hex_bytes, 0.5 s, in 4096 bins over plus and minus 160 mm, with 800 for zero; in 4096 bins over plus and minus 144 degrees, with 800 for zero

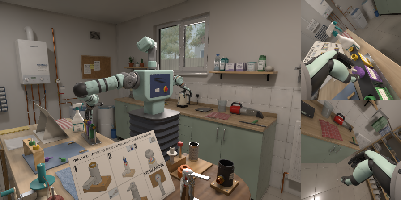R 379 281 1818, 0 100 0, 100 0 -1, 40, tips 12 13 104, 18 66 105, 3 66 105. L -500 396 1405, 1 100 0, 73 -1 -68, 27, tips 13 -19 105, 18 -59 106, 4 -59 105. Base. Camera 571, 0 17 99, 100 1 0

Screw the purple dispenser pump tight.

8018028018008008007F68008008008008008008008008007F77EA7FE802803536E068017A47F48008467F48028397FA800800800
